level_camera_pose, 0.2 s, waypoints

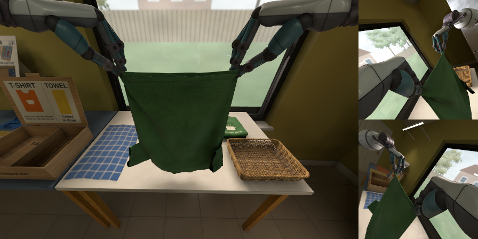R 151 64 327, -38 88 30, -69 -48 54, 0, tips 20 48 154, 30 63 155, 7 62 155. L -163 66 337, 38 88 29, -71 47 -53, 0, tips 19 -51 154, 25 -65 155, 6 -63 155. Base. Head 0 35. Camera 580, 0 57 82, 100 0 0
R538516332462588530431452554000t500500500i500500500m500500500 L459517334538588529429547447000t500500500i500500500m500500500 B500500500 E500500

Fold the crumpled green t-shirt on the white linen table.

R538516325460588524425453546000t504530488i499480491m500491496 L459517328540589522423546456000t505471488i504521491m500509495
